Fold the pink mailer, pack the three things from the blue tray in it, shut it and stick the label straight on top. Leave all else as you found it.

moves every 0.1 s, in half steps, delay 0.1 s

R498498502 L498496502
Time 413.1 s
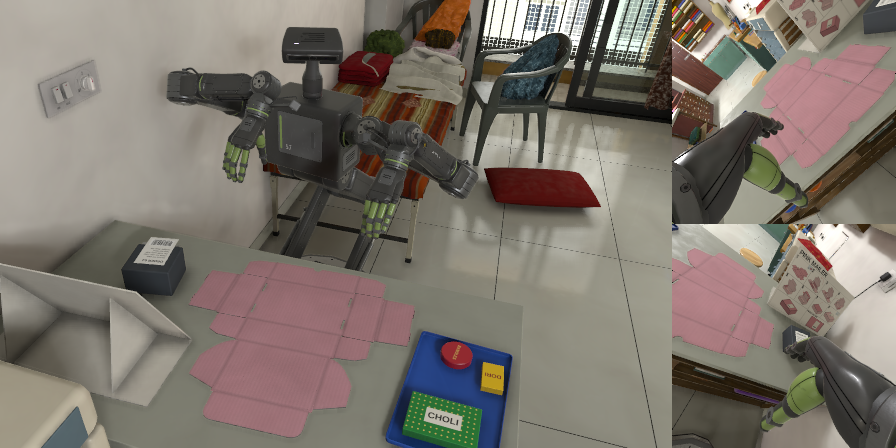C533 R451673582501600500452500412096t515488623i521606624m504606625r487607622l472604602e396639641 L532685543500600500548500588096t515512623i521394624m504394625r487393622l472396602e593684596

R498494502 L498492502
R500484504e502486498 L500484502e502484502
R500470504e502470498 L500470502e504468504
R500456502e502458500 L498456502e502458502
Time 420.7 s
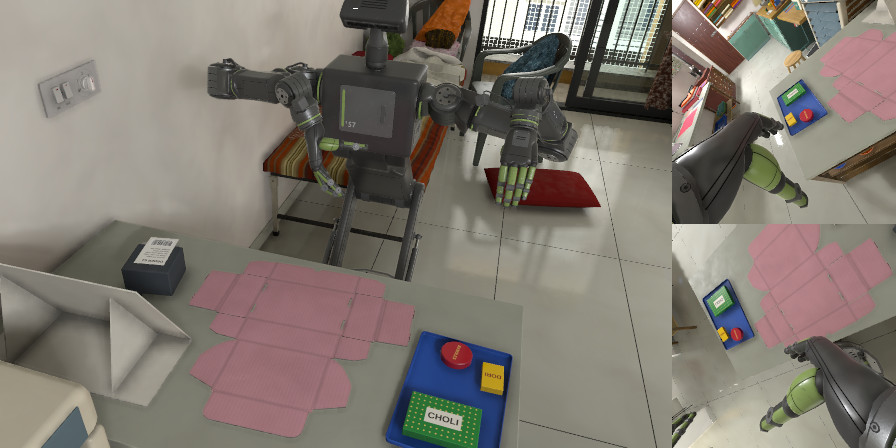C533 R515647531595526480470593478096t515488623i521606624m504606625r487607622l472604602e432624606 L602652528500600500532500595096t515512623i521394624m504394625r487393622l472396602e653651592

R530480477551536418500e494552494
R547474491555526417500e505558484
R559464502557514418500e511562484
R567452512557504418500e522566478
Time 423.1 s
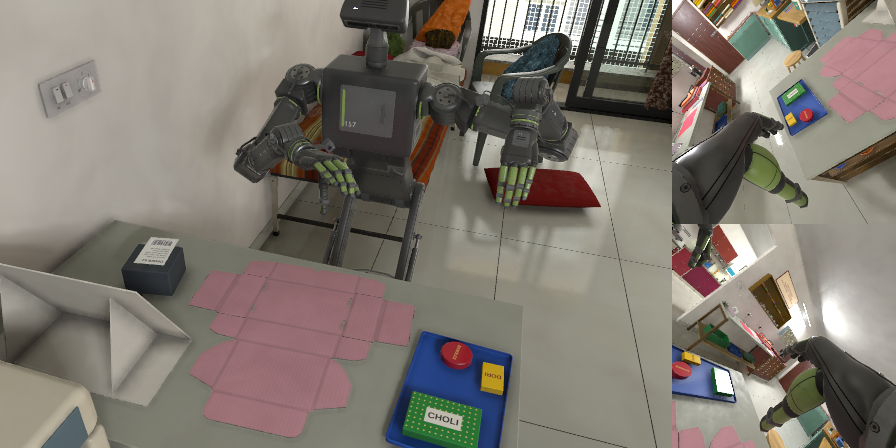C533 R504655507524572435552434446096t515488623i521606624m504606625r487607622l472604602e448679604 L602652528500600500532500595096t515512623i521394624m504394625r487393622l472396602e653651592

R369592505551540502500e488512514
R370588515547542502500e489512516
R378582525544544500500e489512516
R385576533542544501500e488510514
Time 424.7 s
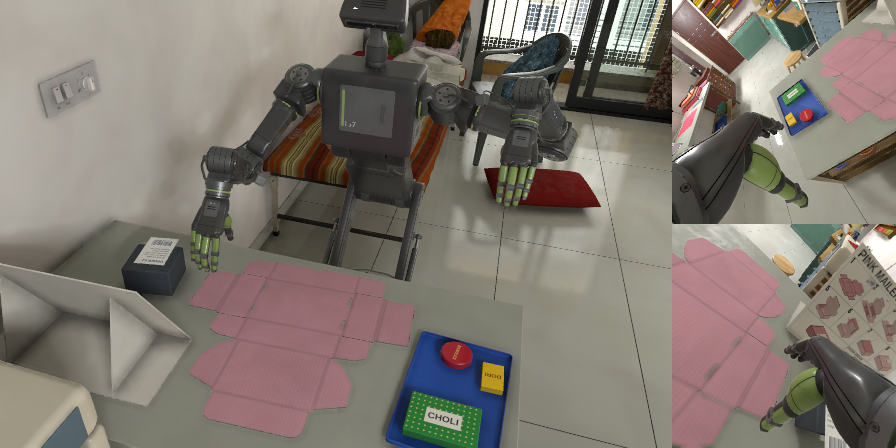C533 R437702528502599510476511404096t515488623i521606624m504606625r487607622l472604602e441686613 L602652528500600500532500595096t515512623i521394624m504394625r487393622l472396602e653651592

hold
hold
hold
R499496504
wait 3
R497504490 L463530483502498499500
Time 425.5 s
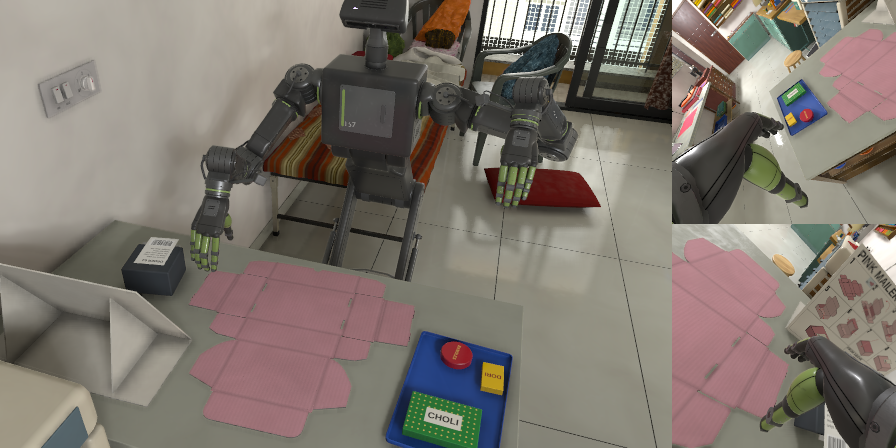C533 R437702528502599510476511404096t515488623i521606624m504606625r487607622l472604602e441686613 L602652528500600500532500595096t515512623i521394624m504394625r487393622l472396602e653651592

R494512481 L428560460
R491516473499500498500 L412572451504498499500
R492516475 L413570453504496499500
R493514479 L414570456501496497500
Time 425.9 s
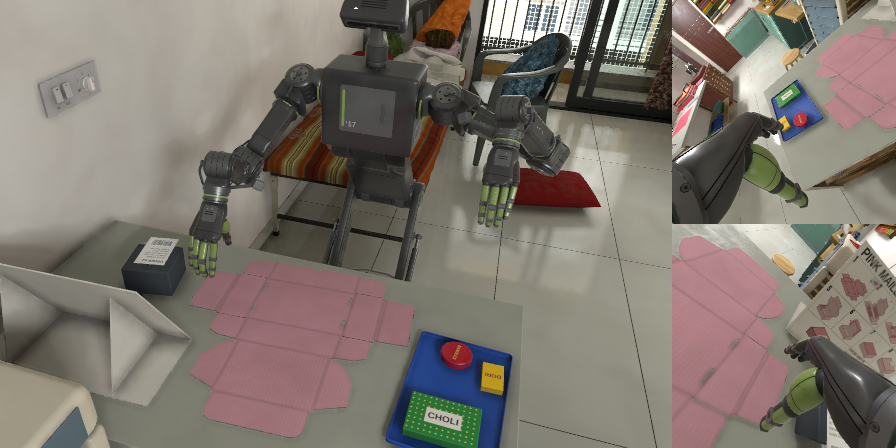C533 R436704524503599511476511404096t515488623i521606624m504606625r487607622l472604602e442684611 L590663521500600503531497595096t515512623i521394624m504394625r487393622l472396602e645659582

R494514483 L417568460501498497500
R495516485 L417570458502498499500
R496518487 L418570455502496499500
R497520490 L416570454502496499500
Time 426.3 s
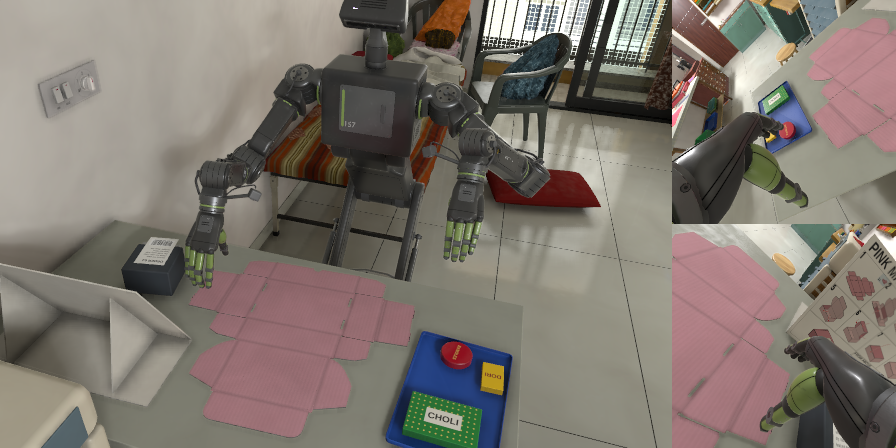C533 R435708519503599510476511403096t515488623i521606624m504606625r487607622l472604602e444683609 L571679511501600505528494596096t515512623i521394624m504394625r487393622l472396602e630668572

R498518492 L416570454502496499500
R499518496 L418570455502498499500
R499518498 L418572455502498499500
R497520499 L427572457501496497500
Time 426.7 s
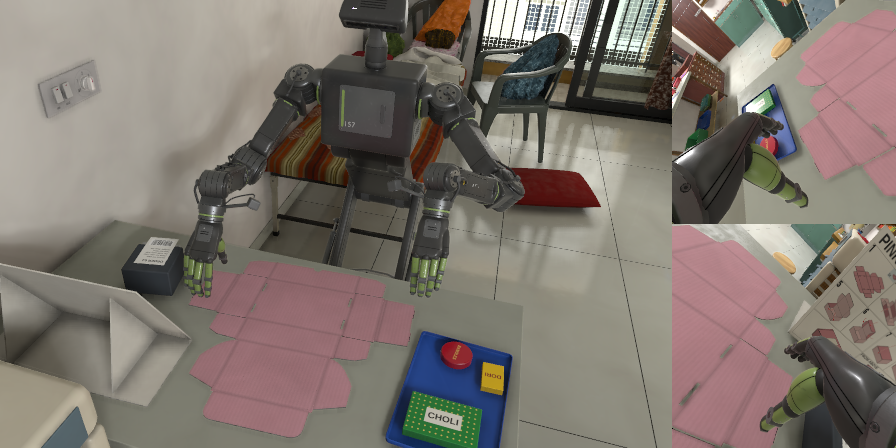C533 R434713517503599510476511403096t515488623i521606624m504606625r487607622l472604602e445683608 L553696500502600508526491596096t515512623i521394624m504394625r487393622l472396602e613675565

R497520499 L437576462
R500520500 L462580473500498500500
R502518499 L484576484
R503510501 L499546492
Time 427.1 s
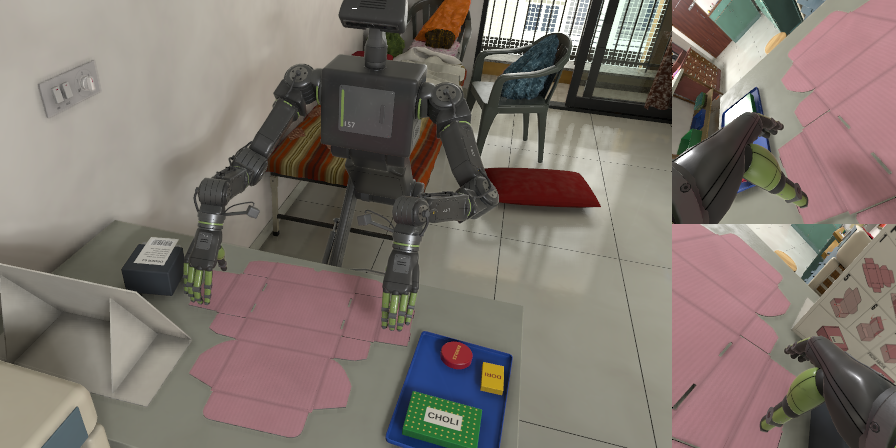C533 R434718516503599510476511403096t515488623i521606624m504606625r487607622l472604602e446684608 L539713492503599510524489596096t515512623i521394624m504394625r487393622l472396602e598679563

L502516499
hold
hold
hold
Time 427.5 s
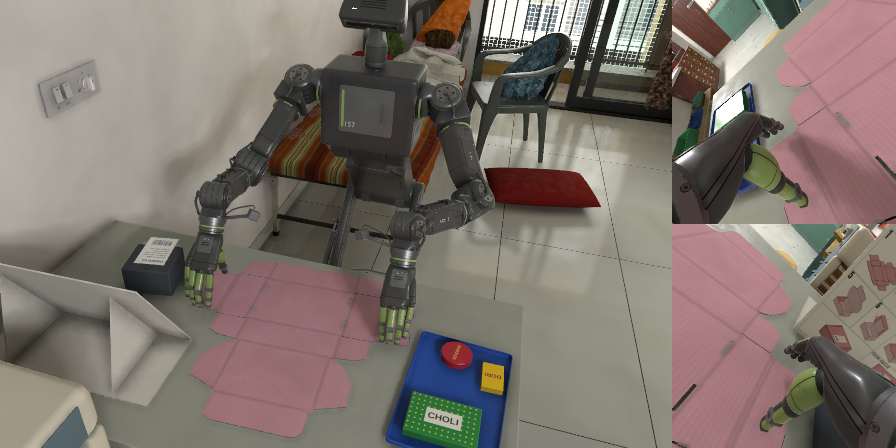C533 R434720516503599510476510403096t515488623i521606624m504606625r487607622l472604602e446684609 L539719491503599510524490597096t515512623i521394624m504394625r487393622l472396602e597681564

hold
L503496503
L503494503
hold
hold
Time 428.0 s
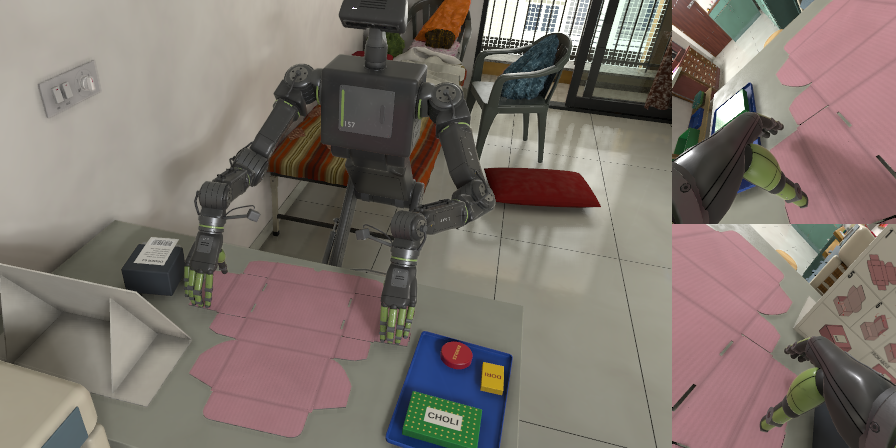C533 R434720516503599510476510403096t515488623i521606624m504606625r487607622l472604602e446684609 L539719491503599510524490597096t515512623i521394624m504394625r487393622l472396602e597681564

hold
R497514503 L498512501
R495528504 L496524501500502500500
R497528505 L499526503
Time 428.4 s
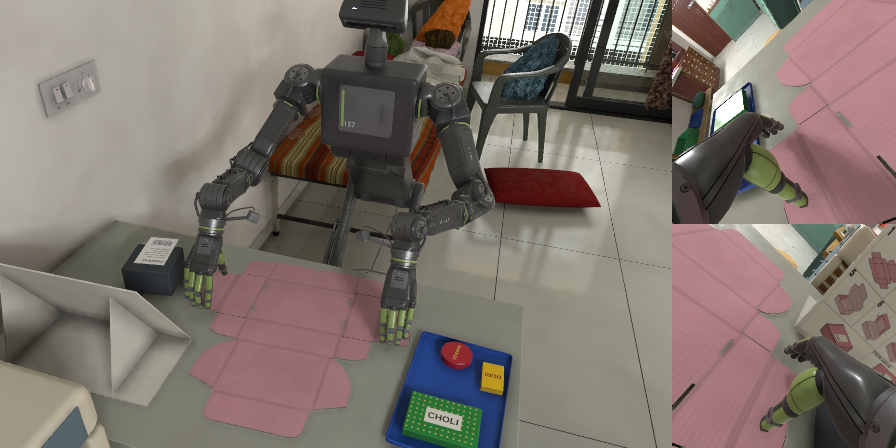C533 R434722517503599510476511403096t515488623i521606624m504606625r487607622l472604602e446684609 L539721491503599510524490597096t515512623i521394624m504394625r487393622l472396602e597681564

R501518502 L501518502
R501510502 L501508502
hold
hold
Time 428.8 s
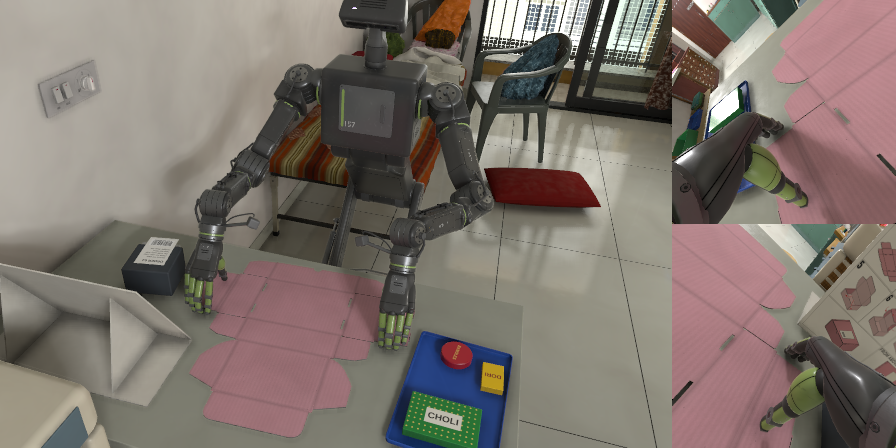C533 R433725517503599510476510403096t515488623i521606624m504606625r487607622l472604602e447686609 L539724491502600509524490596096t515512623i521394624m504394625r487393622l472396602e597683565

R509502529 L506504525
R517502558502502499500 L514504550502502499500
R519502572502504499500 L520502561502504499500e549514520
R519502572m500497501 L520502563e546510519
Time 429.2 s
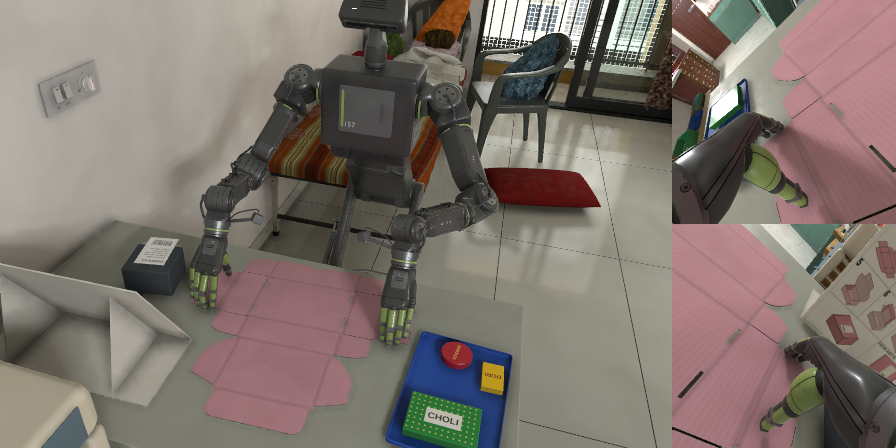C533 R436725524502600509475509404096t515488623i521606624m504609625r487607622l472604602e445691615 L540724497503600508525491596096t515512623i521394624m504390624r487393622l472396602e601685567

R520502569504502499500 L518502561504502501500m500504501
R520504567504504499500m500496501 L517502558504504499500
R518504568 L519502557504504499500m500504501
R519504570504502499500 L518502561m500504501
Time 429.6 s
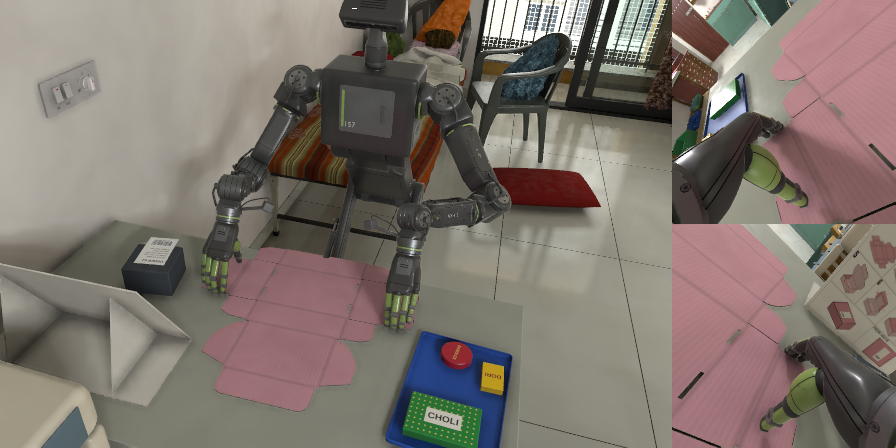C533 R440725538502600509473509404096t515488623i521606624m504609625r487607622l472604602e443700626 L544724509503600509528491596096t515512623i521394624m504392625r487393622l472396602e611687571

R519504570504504499500i500499500m500495501 L518502561504504499500
R519504570 L517502558m500504501
R520506567504502499500m500495501 L517502553i500501500m500505501
R518506561 L516502549502502499500
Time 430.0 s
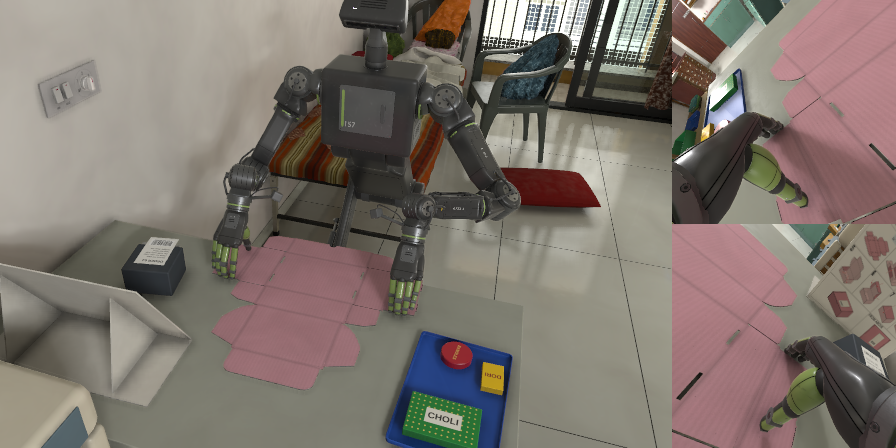C533 R444725552502600508471509405096t515488623i521606624m504608625r487607622l472604602e442706638 L548723521503600509530491595096t515512623i521394624m504393625r487393622l472396602e619688577

R514506548506502498500 L512502538
R509504533m500494502 L508502525
R504506520 L502502514
hold
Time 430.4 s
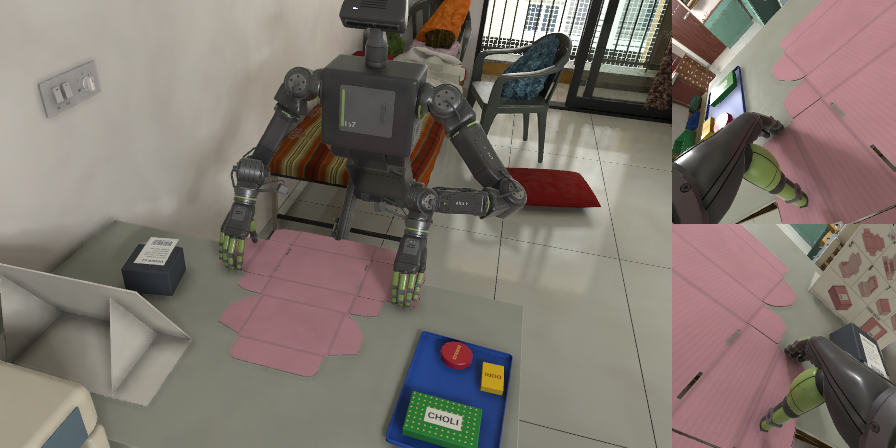C533 R447725560503600508470509405096t515488623i521606624m504609625r487607622l472604602e442709646 L550723528503600508530491595096t515512623i521395624m504394625r487393622l472396602e624689580

Rm501493501
Rm501492501 Lm501503501
R501502504 L501496504
R509476501504496499500m500492502 L498466501501504502500m501502501
R520454498501492497500t500501500m500492501r500499500l500499500 L497434497496510508500
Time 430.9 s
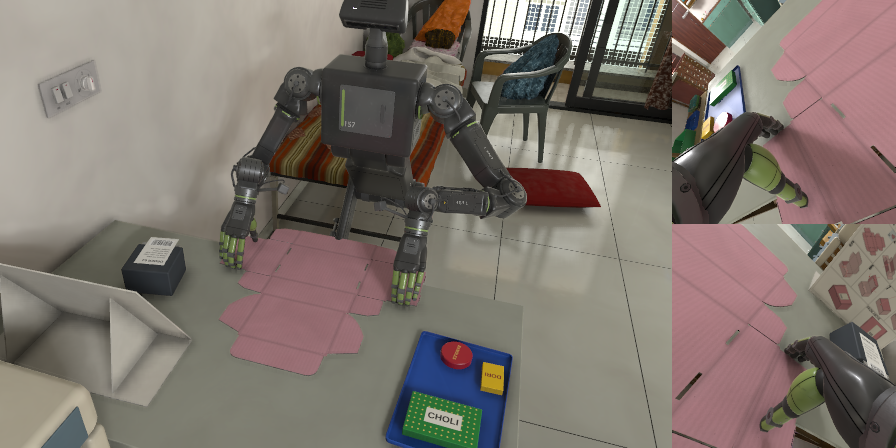C533 R447725561503600509470510405096t515488623i521606624m505604625r487607622l472604602e442708646 L550723528503600509531490595096t515512623i521395624m504396626r487393622l472396602e624689580

R546458491497486499500i500499501m499500500 L497432490487520517500m500498499
R573482491496480499500t500501500m500503499r500498500l500499500 L496452487480530523500
R585494491494478500500m500504499r500499500l500498501 L497466484478534528500m499498499
R585498489494478500500t500501501i500498501r500499500l500498502 L496472482474536530500e550478532
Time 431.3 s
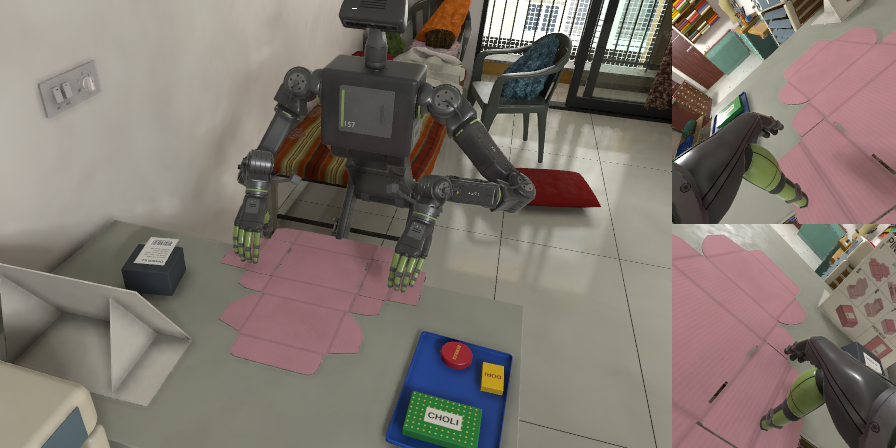C533 R461718558502600507484507401096t515489623i521605625m504603625r488605622l472603603e445708640 L548710524487599497550510586096t515512623i521395624m504394625r487393622l472396602e632684583

R582498488494478500500 L494474483474536530500
R583498490494476500500t500502501i500498501m500499500r500498500 L494474483476536529500
R584498492494476500500l500501500 L494476481476536529500
R581498490494478500500t500502501l501500500 L494476481476534529500
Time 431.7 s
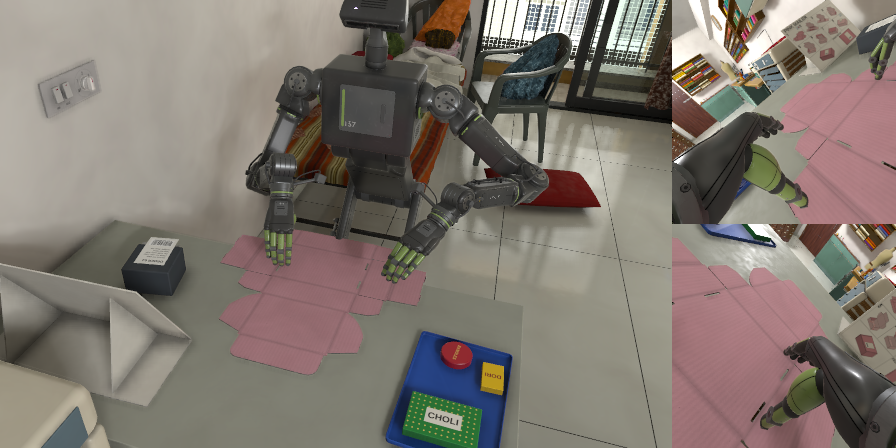C533 R478719556501600503500503400096t515490624i521602625m504603625r488603622l472601604e450709637 L547705520466593486565534568096t515512623i521395624m504394625r487393622l472396602e639680587

R577498492494478500500i500499500m500499500r500499500l501500500 L494478483476532529500
R571498492496480499500m500499500l500499500e507492477 L496478482477530526500e489524506
R565506493496482499500t500503501i500499500r500499500l499500500e497490478 L494478481477530526500e464556505
R555516495496484499500t499500500m500499500e500494487 L492478482477534526500e443570500
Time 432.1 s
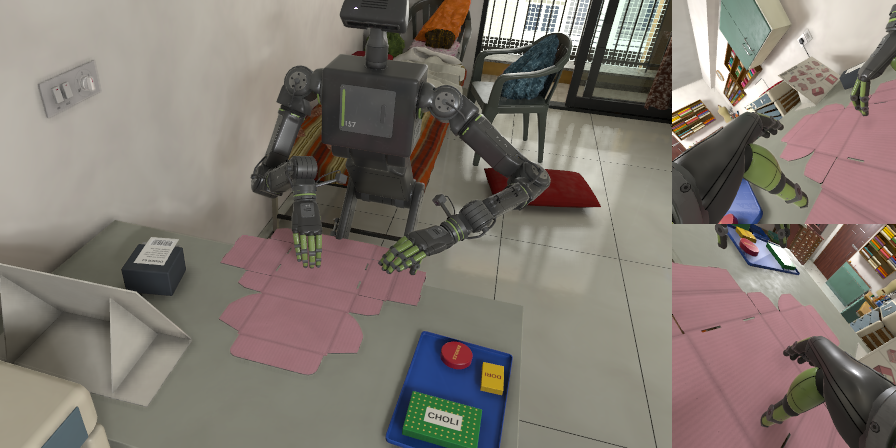C533 R496719553500600499517499401094t515493625i521601625m504602625r488602622l472600604e455708631 L545699515441579481568560541096t515512623i521395624m504394625r487393622l472396602e638683589

R539526498497490499500l500500501 L491476480475536527500
R515534499t500499500l501500500e499504511 L491474480473536528500
R503530501 L492480488480526521500
Rl500501500 L495490497490512509500
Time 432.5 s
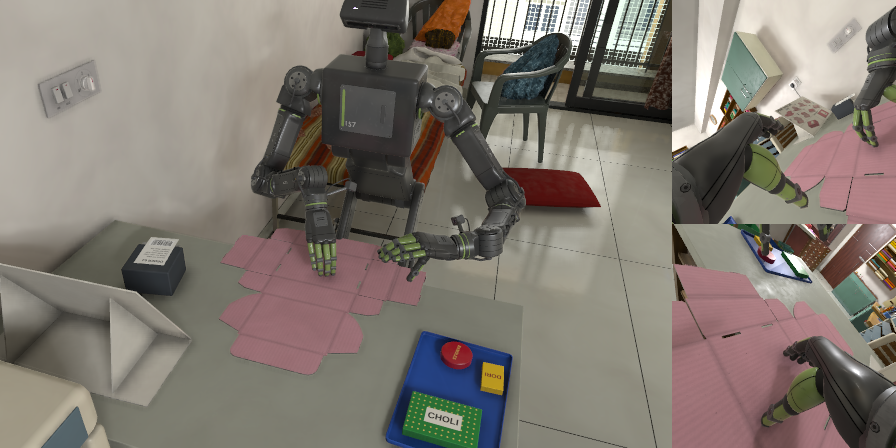C533 R501725552501600498522498402094t515492624i521601625m504601625r488602622l473600605e455709632 L543694510424564485562577515096t515512623i521395624m504394625r487393622l472396602e626693586

hold
hold
Rt500501500
hold
hold
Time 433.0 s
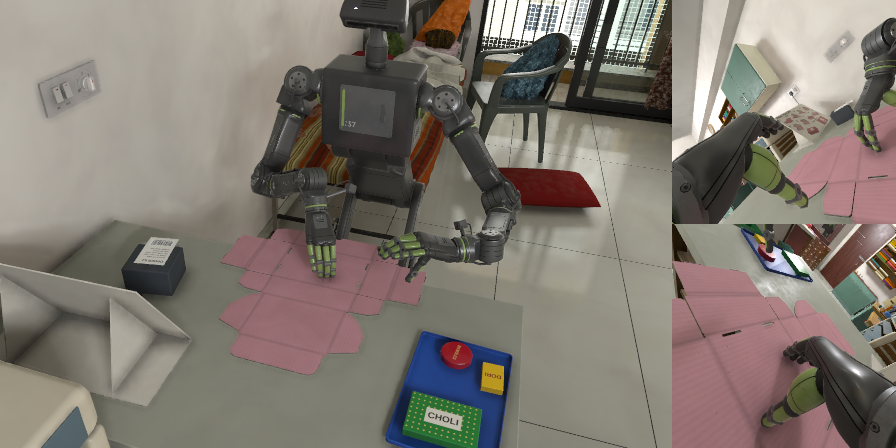C533 R501726552501600498522498402094t515492624i521601625m504601625r488602622l472601604e455709632 L543694510423562486561579511096t515512623i521395624m504394625r487393622l472396602e623694585

L496496501
hold
Rt501502500 L497498503
hold
Rt501502501
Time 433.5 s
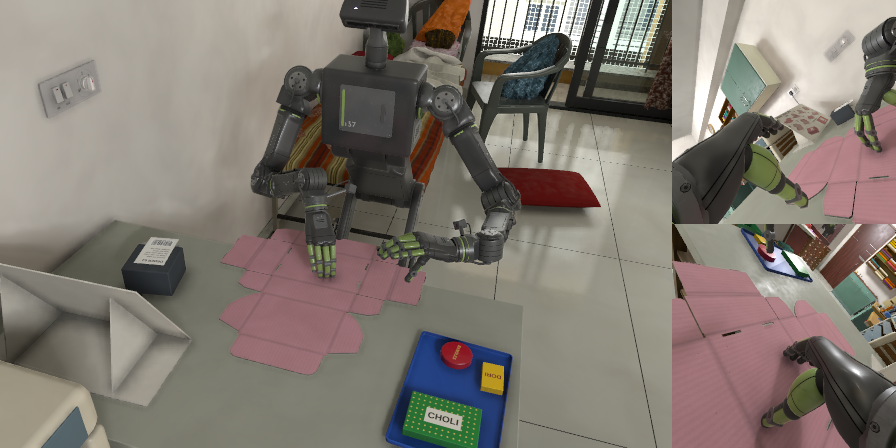C533 R501726552501600498522498402094t515492624i521601625m504601625r488602622l472601604e455709632 L543694510423562486561579511096t515512623i521395624m504394625r487393622l472396602e623694585

Rm499500500
Le480518504
Le462532506
L497498503e454534507
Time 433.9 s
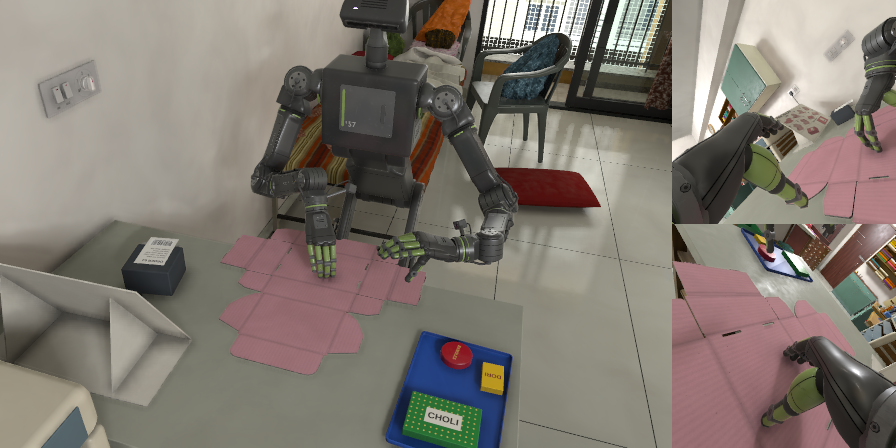C533 R502726552501600498522498402094t515492624i521601625m504601625r488602622l472601604e455709632 L543694510423562486561579511096t515512623i521395624m504394625r487393622l472396602e619697585

Le449532506
Rt501502500 Le447528505
Rm501500500 Le444524502
Le456516500
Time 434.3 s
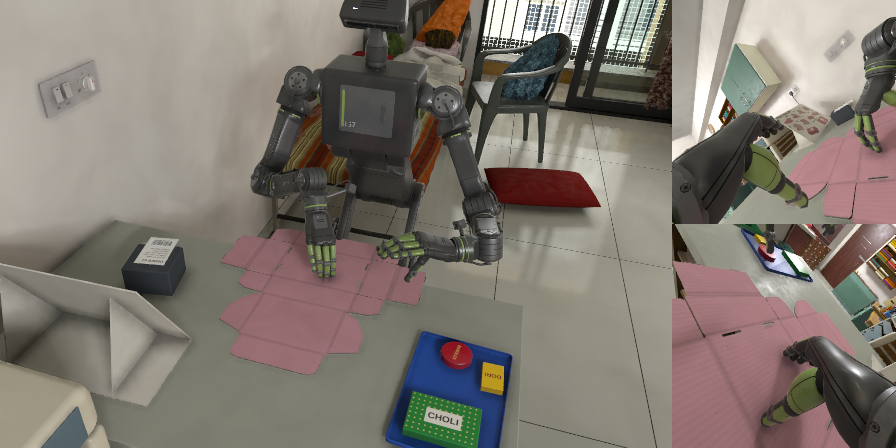C533 R501726552501600498522498402093t515493624i521601625m503601625r488602622l472601604e455709632 L543694510423562486561579511096t515512623i521395624m504394625r487393622l472396602e610702586

hold
R499500503
hold
Rm500499501
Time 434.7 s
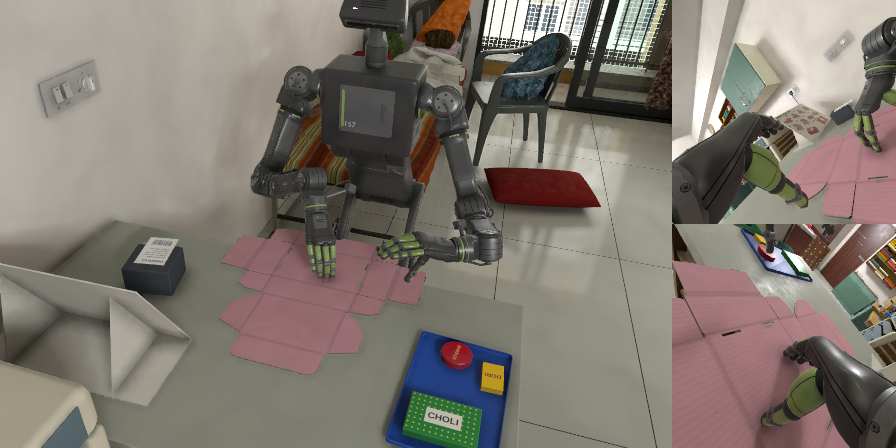C533 R501726552501600498522498402094t515492624i521601625m504602625r488602622l472601604e455709632 L543694510423562486561579511096t515512623i521395624m504394625r487393622l472396602e605705587

Rt501502501
R501500504496500499500 L491506499499502503500
R503502510493500498500 L485518494499506504500
R502500512486500496500 L481526494499508504500
R498498513477500495500 L481528494499508504500
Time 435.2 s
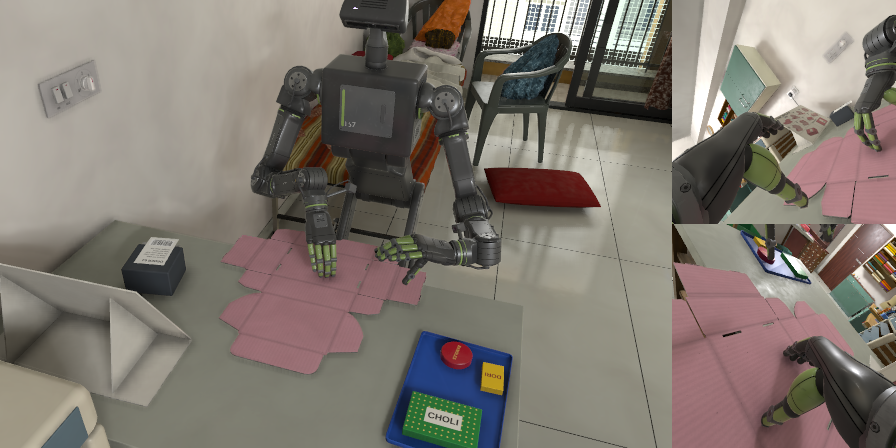C533 R502726552501600495522495402093t514493624i521601625m504601626r488602622l472601604e455710634 L541696510421560487560580510096t515512623i521395624m504394625r487393622l472396602e603704586

R498498513470500493500m500500499 L482528495498508507500
R498496513470502493500t502500500 L485530499498508507500
R496496514470502493500 L487530500498506507500
R495494512468500492500 L488532502501506508500
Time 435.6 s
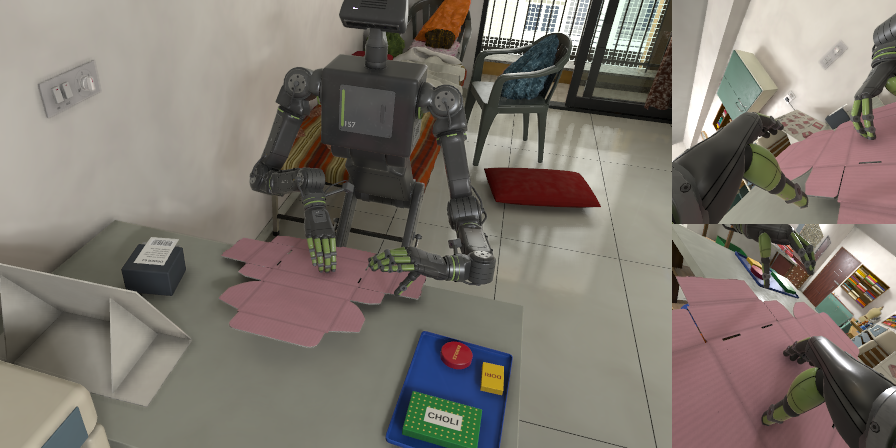C533 R502725554505597477521476405092t515494625i521601625m504601625r488602622l472601604e453713644 L537703508418556492556583506096t515512623i521395624m504394625r487393622l472396602e598703583

R497496511468500492500t501499500 L489532504501508508500
R497496511468502493500t501499500 L489530504499508509500
R497496509477500495500 L480522504499504509500
L470510506499502511500
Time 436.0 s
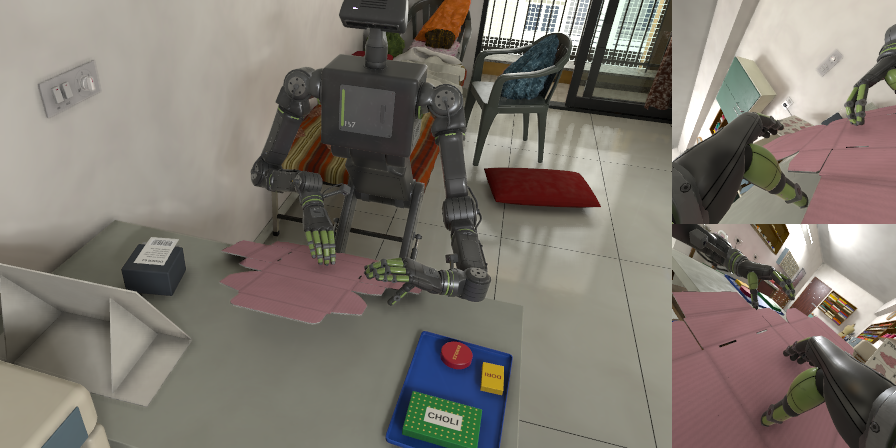C533 R502724555510589455519454413093t515493625i521601625m504601625r488602622l472601604e452716658 L535710509414550496550586502096t515512623i521395624m504394625r487393622l472396602e594702581

L466500505500500513500
Rt500499500 L464498505500500513500
R501500497509502503500 L475498506499500509500
R502502493523500505500
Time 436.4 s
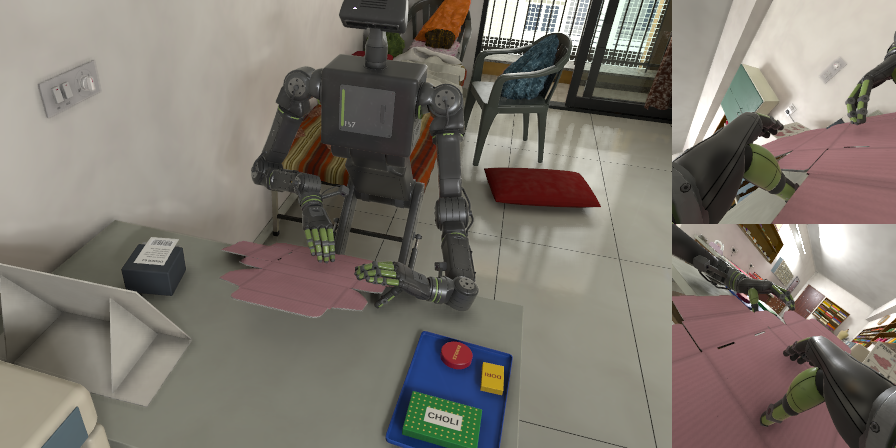C533 R502724555511587452519450415093t516493625i521601625m504601625r488602622l472601604e452716660 L527711510409542497542591502096t515512623i521395624m504394625r487393622l472396602e588702580

R503502491532500507500t499500500
R503502489534500508500
R503502491534498508500
R501504491534498508500t499500500 L499496503
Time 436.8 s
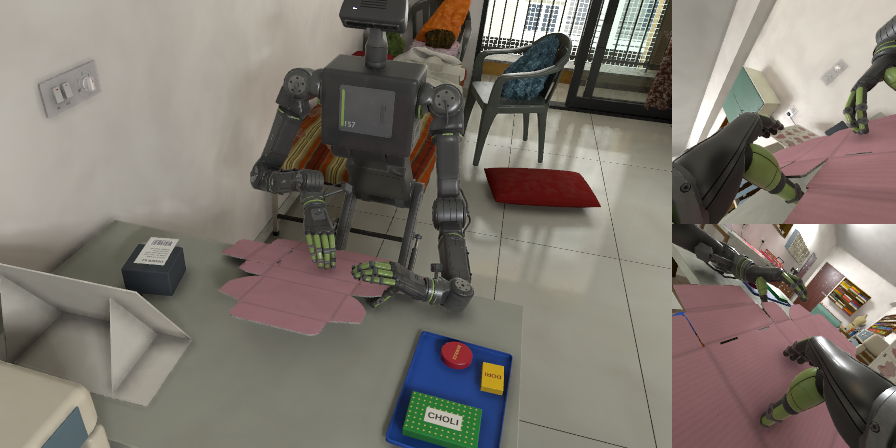C533 R502725554507596471520471407094t516492624i521601625m504601625r488602622l472601604e452714648 L526711510409541497541591501096t515512623i521395624m504394625r487393622l472396602e587703580

R502508493534500508500t499500500 L499494503
R502510493534500508500
R501514496525500506500t499501500m500500501 L498494501
R498518501514500504500m501500501 L498492501
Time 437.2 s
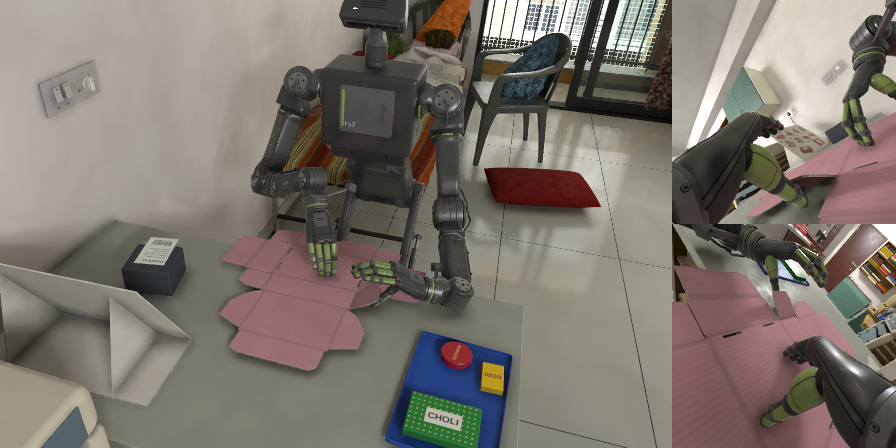C533 R502726553501600497521497402094t515492624i521601625m503601625r488602622l472601604e455710633 L526711510409541497541591501096t515513623i521395624m504394625r487393622l472396602e587703580

R497520505t499502500 L481476506500496494500
Rm501501502 L458454514500488487500e507528534
R497520505 L437452519502486480500e513526534
L423468521503486476500t501499500e507516523
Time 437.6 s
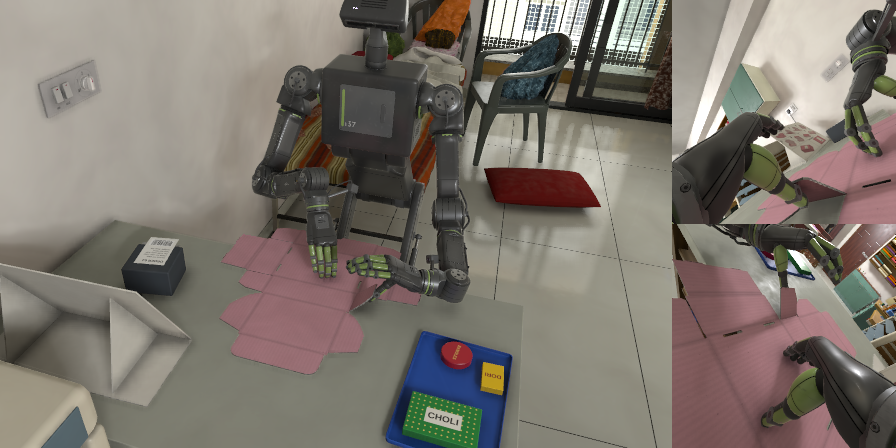C533 R502726552500600500521500402093t515492624i521601625m504601624r488602622l472601604e456709631 L520705511412547492547588504096t515513623i521395624m504394625r487393622l472396602e588706585

Rm501502502 L416492521505486475500t501497501e495510516
L420516518505486475500e492506509
Rm501502502 L429538515503486476500t501497501e501502502
Rt500501501 L444552510503486478500e498502501
